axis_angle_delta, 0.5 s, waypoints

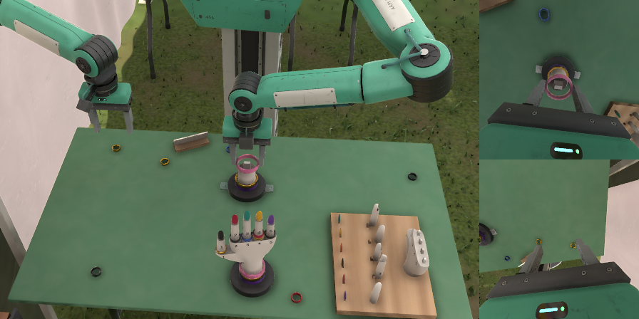R 434 -260 171, -1 1 -100, 8 -100 -1, 70. L 427 66 102, 0 1 -100, -7 100 1, 55. Base. Camera 1388 207 1094, -69 -12 -71, -16 99 -1

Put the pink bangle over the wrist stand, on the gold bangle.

right position: 0.0 0.0 0.0; rotation: -1.00 0.00 0.03 0.1
left position: -0.1 0.0 -4.6; rotation: 0.60 0.74 0.30 0.1; gripper: 6.9
base: 0.0 0.0 0.0
